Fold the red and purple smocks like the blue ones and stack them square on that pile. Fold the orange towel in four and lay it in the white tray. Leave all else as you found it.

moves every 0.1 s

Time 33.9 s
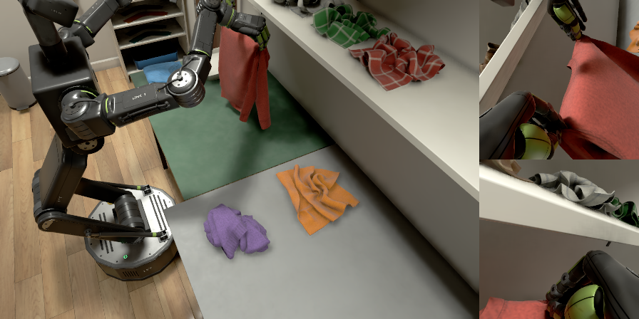C549 R521641509544588520588462473000t516538623i523548625m504545625r488547622l472549610e461637435 L486643561543588520417530546000t514440616i521436625m503433624r488438621l472415610e378633589

R516497505504504497500 L531497516505504497500e522503486
R515498505504503498500 L528497514504504497500e522501485
R512498504503502498500 L524497512503503497500
R509498503502502498500 L518498509503502498500
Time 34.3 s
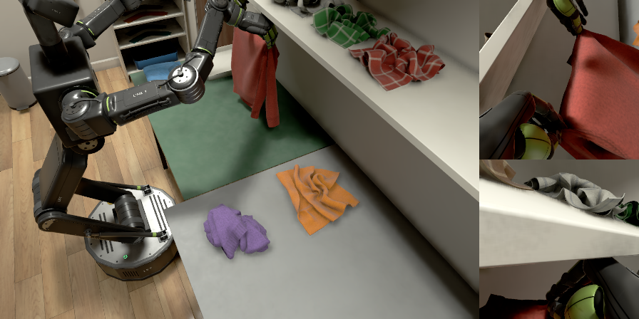C549 R528641512547585522586461467000t516538623i523548625m504545625r488547622l472549610e461637440 L498643568547586522420530552000t513440616i521436625m503433624r488438621l472415610e387635583

R506499502 L512498506502501498500
R502499500501500499500 L505499502
hold
L499498499501500500500
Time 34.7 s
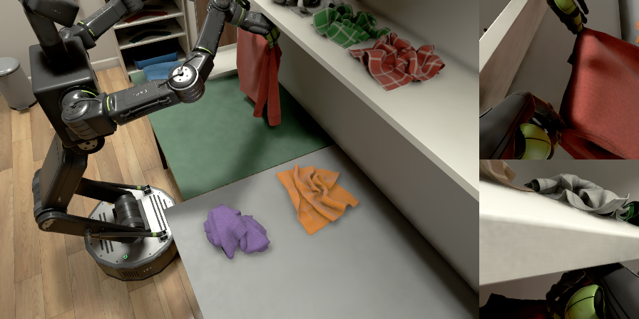C549 R529641512548585523586461466000t516538623i523548625m504545625r488547622l472549610e461637441 L501643569548585522421530553000t513440616i521436625m503433624r488438621l472415610e390635581

hold
hold
hold
hold
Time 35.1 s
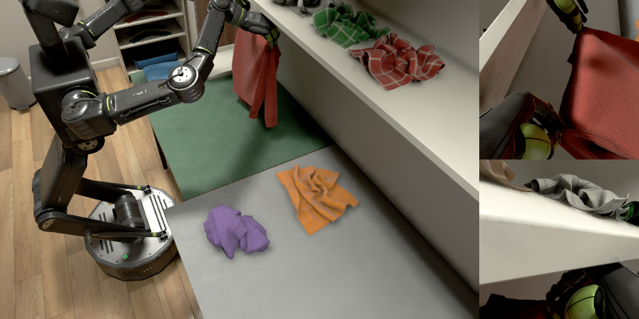C549 R529641512548585523586461466000t516538623i523548625m504545625r488547622l472549610e461637441 L501643569547585523421530553000t513440616i521436625m503433624r488438621l472415610e390635580

L497499499
hold
hold
hold
